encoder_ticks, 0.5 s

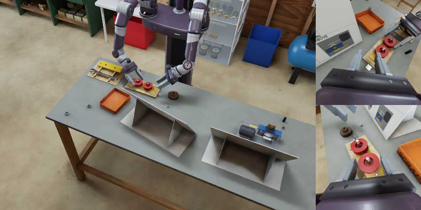R joints 4 48 41 72 -86 -51 -157, 526 -45 55, 30 76 -57, 93 -36 0, 68. L joints 11 25 62 62 -95 -46 -140, 548 117 115, 43 -65 -63, -84 -54 -1, 40. Torso joints 782. Base. Camera 1755 644 1452, -60 -26 -76, -41 91 1
2091,2593,2519,2864,1065,1463,263,68,2170,2336,2757,2748,968,1520,456,40,782,0,0,2048

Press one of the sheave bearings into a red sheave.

2134,2440,2518,2962,1090,1490,329,68,2247,2196,2846,2829,1099,1553,395,40,782,0,0,2048
